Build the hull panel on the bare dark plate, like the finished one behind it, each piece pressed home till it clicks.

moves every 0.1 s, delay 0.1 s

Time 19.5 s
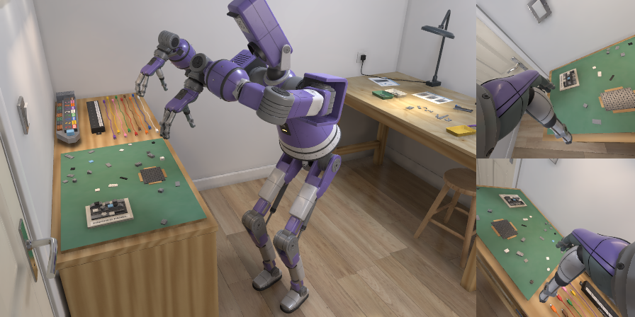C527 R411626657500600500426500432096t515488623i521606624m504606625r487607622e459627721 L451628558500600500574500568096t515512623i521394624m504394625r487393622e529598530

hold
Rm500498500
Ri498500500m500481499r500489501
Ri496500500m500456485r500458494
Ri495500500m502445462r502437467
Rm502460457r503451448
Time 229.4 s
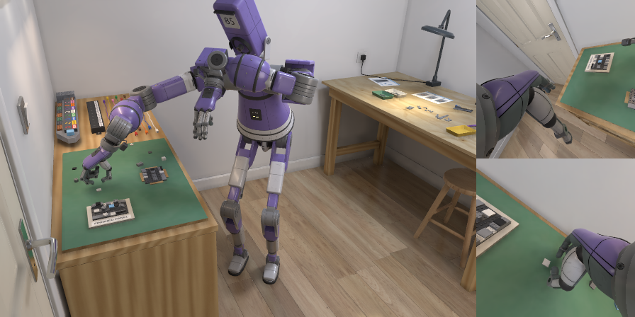C527 R375683560500600500408500461013t517528606i517566608m507544574r490540566e402632646 L473628558500600500531500595096t515512623i521394624m504394625r487393622e554598573

hold
R501506494500499500500
R502511489
R502512491500499500500
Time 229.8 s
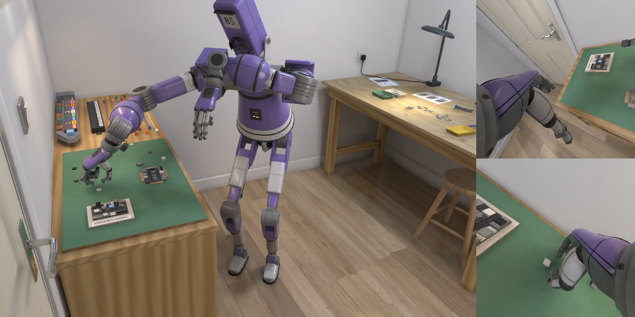C527 R375684560500600500408500460013t517528606i517566608m507544574r490540566e403632646 L473628558500600500531500595096t515512623i521394624m504394625r487393622e554598573

R500510497
R500508500
R500505500
hold
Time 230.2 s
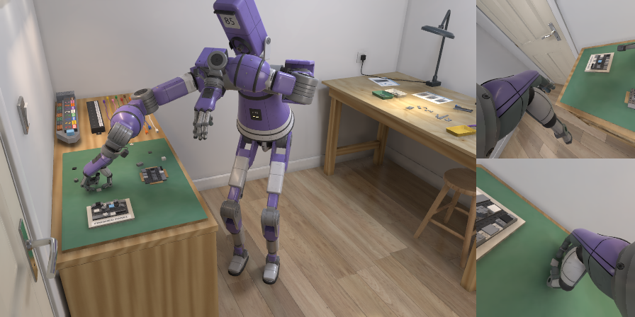C527 R375688557500600500409500459013t517528606i517566608m507544574r490540566e404634643 L473628558500600500531500595096t515512623i521394624m504394625r487393622e554598573

R500501500
Rt500502500i500498500
Rt500504500i500496500
Ri500496501
Rt500503501i500496501
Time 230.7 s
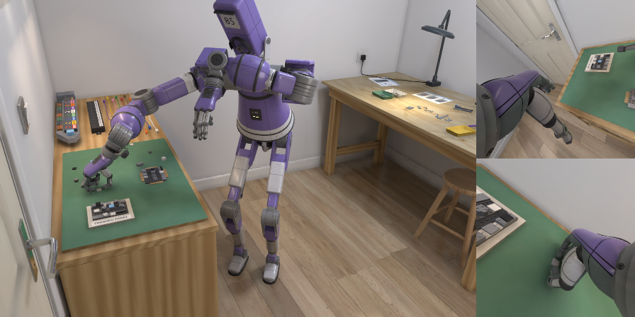C527 R375689557500600500409500459010t517529606i518564607m507544574r490540566e404634643 L473628558500600500531500595096t515512623i521394624m504394625r487393622e554598573

Rt500502500i500496500
Rt500502500i500495500
Rt500502500i500495500
Rt500499500i500499500
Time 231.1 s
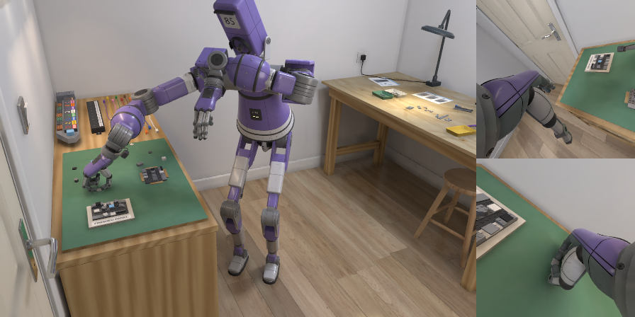C527 R375689557500600500409500459005t517532607i518559608m507544574r490540566e404634643 L473628558500600500531500595096t515512623i521394624m504394625r487393622e554598573

Rt501502498i501498498m500500499r500500499
Rt501504497i501496497m500500497r500500497
hold
Rt500505498i501495498m500500497r500500497
Rm500500497r500500497
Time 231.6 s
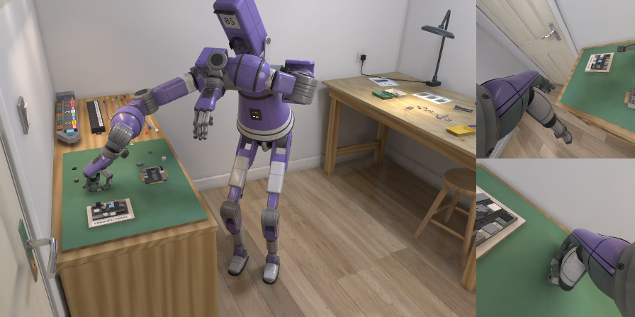C527 R375689557500600500409500459004t518533606i518560607m507544571r490540563e404634643 L473628558500600500531500595096t515512623i521394624m504394625r487393622e554598573

R500497500m500500497r500500497
R500492500
R499485499m500500497r500501497e498492501
R500481499e497489501
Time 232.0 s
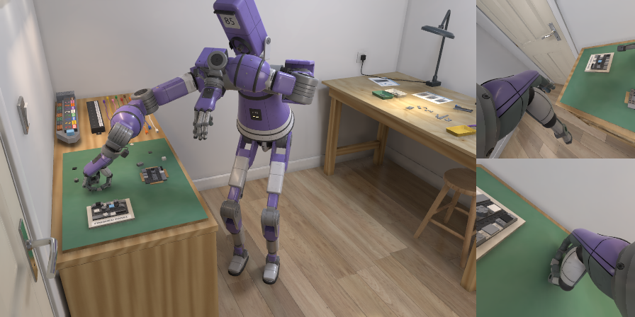C527 R375687557500600500409500459004t518533606i519559608m507544568r490540560e404634643 L473628558500600500531500595096t515512623i521394624m504394625r487393622e554598573

R500486500m500500497r500501498
hold
Rm500501497r500501498
hold
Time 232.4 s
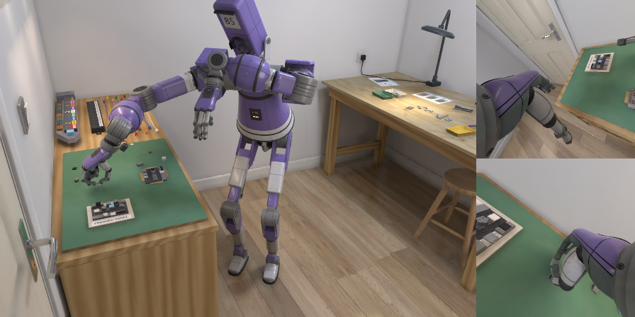C527 R375682557500600500409500459004t518533606i519559608m507544565r490541557e403631643 L473628558500600500531500595096t515512623i521394624m504394625r487393622e554598573

R501500500
R506500502
R513500505
R524500509500501500500
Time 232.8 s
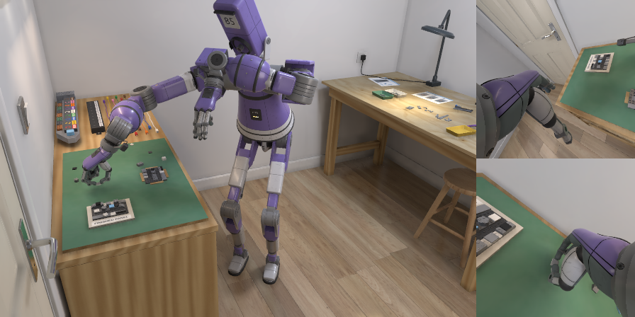C527 R376682558500600500409500459005t518533606i519559608m507545563r490542556e403631644 L473628558500600500531500595096t515512623i521394624m504394625r487393622e554598573

R535500513499502499500
R545500517499503499500
R552500519
R554500520500503499500e499503505
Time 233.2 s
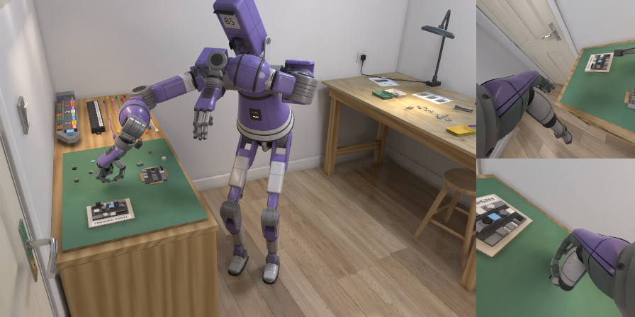C527 R390682563500600499408500462005t518533606i519559608m507545563r490542556e401632648 L473628558500600500531500595096t515512623i521394624m504394625r487393622e554598573

R555501520500503499500e501503500
R552502520500503499500
R546504517500502499500
R536505513500502499500
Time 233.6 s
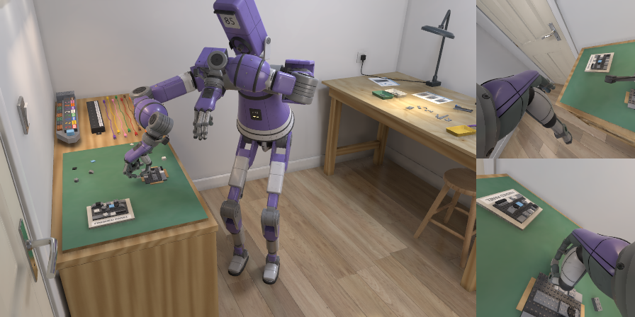C527 R411682571501600497406500465005t518533606i519559608m507545563r490542556e401634650 L473628558500600500531500595096t515512623i521394624m504394625r487393622e554598573

R526506509
R513506505
R506506502
hold
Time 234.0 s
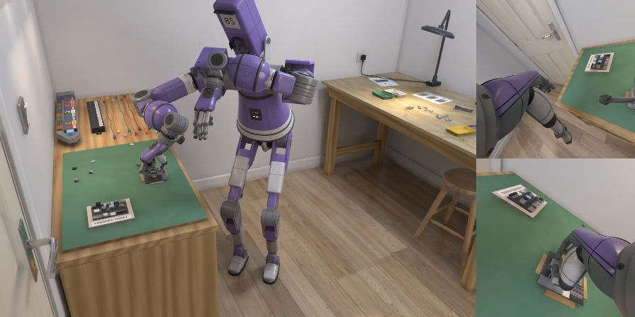C527 R422684575501600497406500467005t518533606i519559608m507545563r490542556e403637648 L473628558500600500531500595096t515512623i521394624m504394625r487393622e554598573

hold
hold
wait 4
R501502500500501500500
R501504500
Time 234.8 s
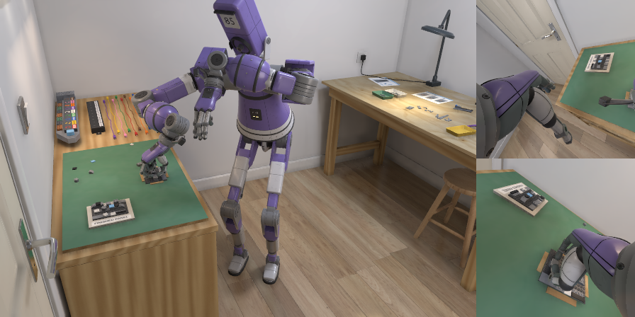C527 R423685576502600497406501467005t518533606i519559608m507545563r490542556e403638648 L473628558500600500531500595096t515512623i521394624m504394625r487393622e554598573

R501505500
R500503500
hold
R499501500
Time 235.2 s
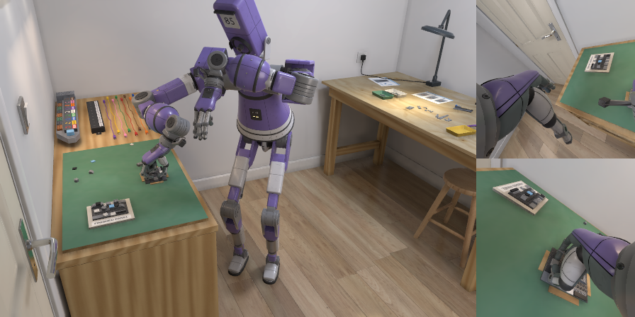C527 R423687575502600497405501468005t518533606i519559608m507545563r490542556e404638647 L473628558500600500531500595096t515512623i521394624m504394625r487393622e554598573

hold
R498501500
R498500499
R498500499
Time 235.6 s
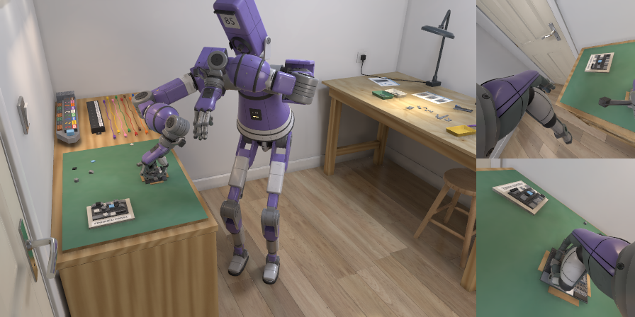C527 R423687575502600497405501467005t518533607i519559608m507545563r490542556e404638648 L473628558500600500531500595096t515512623i521394624m504394625r487393622e554598573

hold
hold
hold
hold
hold
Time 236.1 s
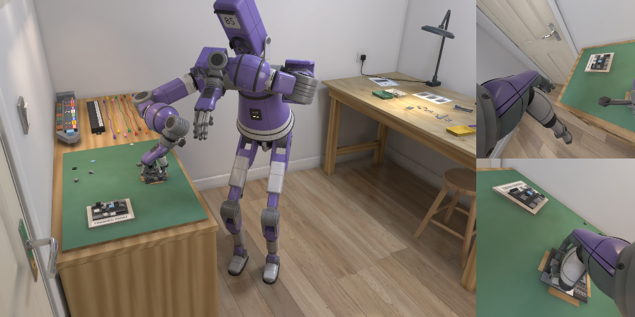C527 R423687575502600497405501467005t518533607i519559608m507545563r490542556e404638648 L473628558500600500531500595096t515512623i521394624m504394625r487393622e554598573

R499502500t501509495i501492496m500500501r500501501
Rr500500501
Rt500503499i500497499
R500500500t500499500i500501500m500500499r500500499
